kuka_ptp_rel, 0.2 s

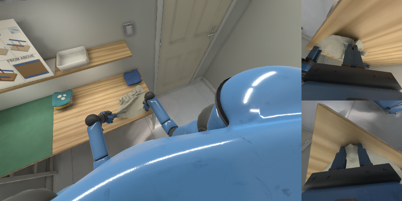R joints -6 2 93 3 -89 -34, 462 -162 14, 8 7 -99, -64 77 0, 33. L joints -1 -4 106 25 -82 -50, 479 119 87, 32 -42 -85, 79 61 0, 3. Torso joints 767. Base. Camera 90 -27 856, 45 -20 -87, -41 -91 0

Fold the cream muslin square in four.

R: PTP_REL {A1 -0.21, A2 -0.06, A3 0.05, A4 -0.15, A5 0.24, A6 0.18}
R: GRIP(32.8)
L: GRIP(5.1)
